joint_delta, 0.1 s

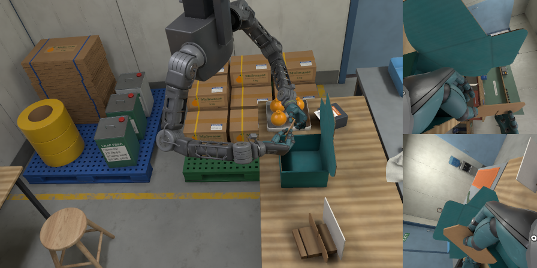R joints -7 36 7 109 102 -51 45, 503 -234 1185, 6 100 3, 93 -4 -37, 0, tips 15 38 125, 23 51 126, 7 53 125, -10 42 57. L joints 21 30 -62 98 66 6 83, 474 -84 1095, 5 -97 24, -92 5 38, 20, tips 15 -29 125, 23 -64 125, 6 -64 125, -10 -40 66. Torso joints 541. Base. Camera 860 -1213 2227, -46 55 -69, 85 51 -15

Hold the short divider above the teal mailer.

R499500500500500499498500t502509498i500500499m500498498r500500500 L499500501500500500500499t500500499i501500500m501500500r500500500 B500500500
